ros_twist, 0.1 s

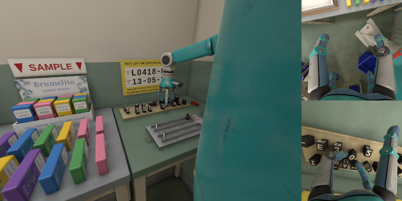R 348 -643 48, 0 1 -100, 93 36 1, 29, tips 0 -21 123, 94 0 111, 0 21 123, -96 0 109. L 378 179 345, 0 0 -100, 0 -100 0, 126, tips 0 73 123, 73 0 123, 0 -73 123, -73 0 123. Base. Head -60 22. Camera 123 -80 284, 47 -80 -37, -86 -50 0

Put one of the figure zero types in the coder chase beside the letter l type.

right_twist: {linear: {x: 0.008, y: 0.002, z: -0.031}, angular: {x: 0.00, y: 0.00, z: 0.00}}
right_gripper: {position: 0.029}
right_thumb: {thumb_x: 0.000, thumb_y: 0.000, thumb_z: 0.000}
right_index: {index_x: 0.000, index_y: 0.000, index_z: 0.000}
right_middle: {middle_x: 0.000, middle_y: 0.000, middle_z: 0.000}
right_ring: {ring_x: 0.000, ring_y: 0.000, ring_z: 0.000}
left_twist: {linear: {x: 0.000, y: 0.000, z: 0.000}, angular: {x: 0.00, y: 0.00, z: 0.00}}
left_gripper: {position: 0.126}
left_thumb: {thumb_x: 0.000, thumb_y: 0.000, thumb_z: 0.000}
left_index: {index_x: 0.000, index_y: 0.000, index_z: 0.000}
left_middle: {middle_x: 0.000, middle_y: 0.000, middle_z: 0.000}
left_ring: {ring_x: 0.000, ring_y: 0.000, ring_z: 0.000}
cmd_vel: {linear: {x: 0.000, y: 0.000}, angular: {z: 0.00}}
head: {pan: 0.00, tilt: 0.00}
